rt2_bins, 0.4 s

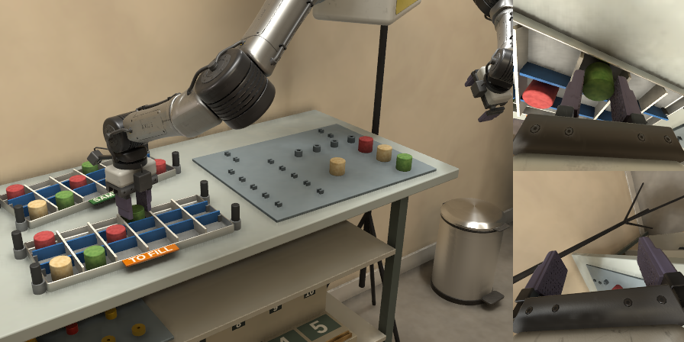R -250 -231 159, 37 -62 -69, -49 50 -71, 94. L 346 479 45, 0 0 -100, -28 -96 0, 37. Base. Camera -371 1382 644, 39 -82 -42, -90 -43 0

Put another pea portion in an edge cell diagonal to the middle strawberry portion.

0 128 128 128 128 128 128 0 128 128 126 128 128 128 127 128 128 128
